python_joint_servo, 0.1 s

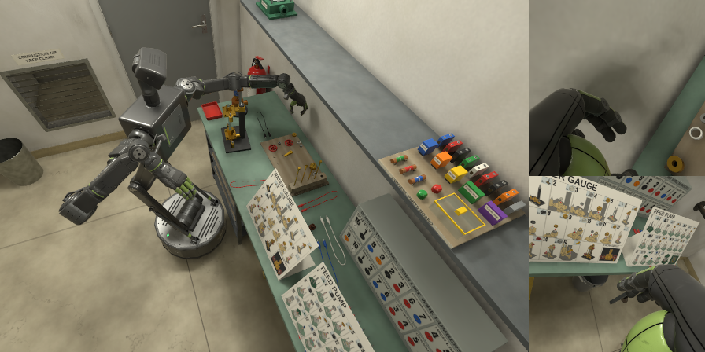R joints 28 93 18 138 -81 94 -132, 305 -314 1205, -1 0 -100, 100 0 -1, 96, tips 15 -12 123, 21 106 124, 4 106 125, -13 107 122, -28 104 102. L joints 61 58 -41 66 57 -69 14, 593 519 1020, -2 0 -100, -97 -26 2, 38, tips 15 -20 124, 24 -74 125, 6 -73 125, -10 -40 66, -21 -39 60. Torso joints 472. Base. Camera 772 -806 2114, -16 58 -80, 95 31 4
right.servo_j([0.482, 1.626, 0.315, 2.402, -1.418, 1.635, -2.299])
right.gripper.move(0.096)
right.move_thumb(0.015, -0.012, 0.123)
right.move_index(0.021, 0.106, 0.124)
right.move_middle(0.004, 0.106, 0.125)
right.move_ring(-0.013, 0.107, 0.122)
right.move_little(-0.028, 0.104, 0.102)
left.servo_j([1.059, 1.009, -0.721, 1.153, 0.994, -1.205, 0.249])
left.gripper.move(0.038)
left.move_thumb(0.015, -0.020, 0.124)
left.move_index(0.024, -0.074, 0.125)
left.move_middle(0.006, -0.073, 0.125)
left.move_ring(-0.010, -0.040, 0.066)
left.move_little(-0.021, -0.039, 0.060)
torso.move(0.472)
base.move(0.000, 0.000, 0.000)

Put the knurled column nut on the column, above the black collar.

right.servo_j([0.482, 1.628, 0.315, 2.401, -1.418, 1.634, -2.299])
left.servo_j([0.985, 1.008, -0.764, 1.132, 1.005, -1.085, 0.268])
